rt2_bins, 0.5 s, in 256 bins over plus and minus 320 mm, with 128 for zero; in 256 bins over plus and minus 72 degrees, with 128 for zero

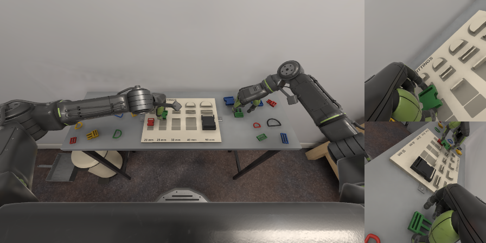R 485 -268 40, 0 0 -100, -2 100 0, 33, tips 15 14 124, 15 80 125, 6 44 74, -10 40 66, -22 39 60. L 464 87 51, -1 -1 -100, -99 15 1, 21, tips 16 -21 124, 16 -71 125, 6 -45 63, -10 -43 56, -22 -42 51. Base. Head 0 57. Camera 93 -1 568, 54 0 -84, 0 -100 0

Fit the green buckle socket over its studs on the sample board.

0 128 128 128 128 128 128 166 128 128 128 128 128 128 128 128 128 128 128 128 128 128 128 120 106 126 128 127 141 238 128 128 128 128 128 128 128 128 128 128 128 128 128 128 128 128 128 128 128 128
